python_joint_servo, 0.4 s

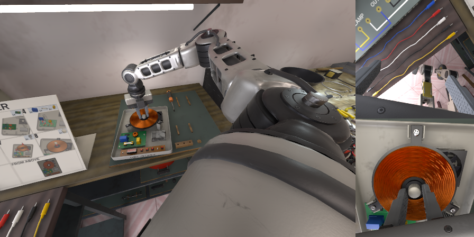R joints 97 50 -115 87 96 -71 -117, 490 -299 883, 0 0 -100, -48 -88 0, 25. L joints -29 129 35 107 122 -80 35, 403 295 1081, 0 0 -100, 0 -100 0, 110. Torso joints 413. Base. Head -52 45. Camera 90 -64 1289, 44 -56 -71, -79 -62 0
right.servo_j([1.700, 0.872, -2.012, 1.513, 1.683, -1.234, -2.036])
right.gripper.move(0.025)
left.servo_j([-0.510, 2.252, 0.604, 1.865, 2.130, -1.393, 0.614])
left.gripper.move(0.110)
torso.move(0.413)
base.move(0.000, 0.000, 0.000)
head.move(-0.908, 0.784)

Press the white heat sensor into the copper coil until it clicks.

right.servo_j([1.790, 0.872, -2.002, 1.531, 1.731, -1.315, -2.032])
left.servo_j([-0.512, 2.251, 0.602, 1.867, 2.128, -1.390, 0.614])
torso.move(0.414)
